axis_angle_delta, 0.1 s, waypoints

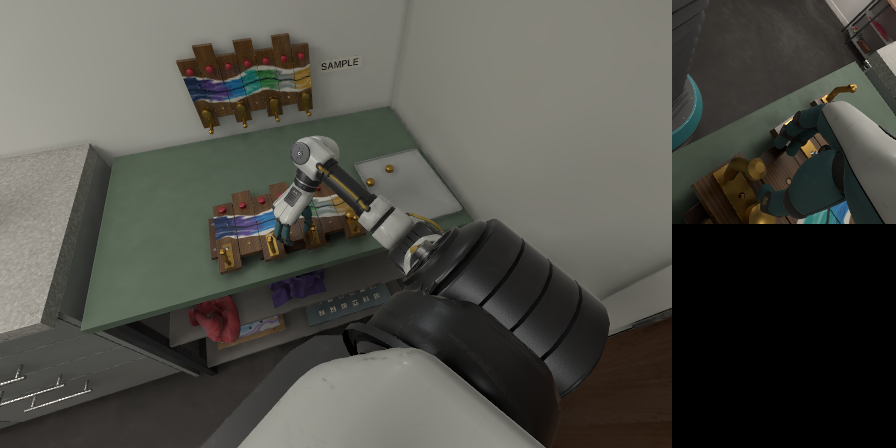R 403 -302 54, 0 2 -100, 6 100 2, 41, tips 19 19 124, 24 76 126, 6 76 125, -10 40 66, -21 39 60. Base. Head -48 54. Camera 37 -53 685, 40 -44 -81, -74 -67 0

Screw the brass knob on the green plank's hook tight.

position: -0.1 -0.5 -0.1; rotation: -0.90 0.28 0.33 1.2; gripper: 6.5; thumb: -1.8 -2.3 -0.3; middle: 0.0 -0.1 0.0; ring: 0.0 0.0 0.0; little: 0.0 0.0 0.0
base: 0.0 0.0 0.0
head: 0.6 0.0
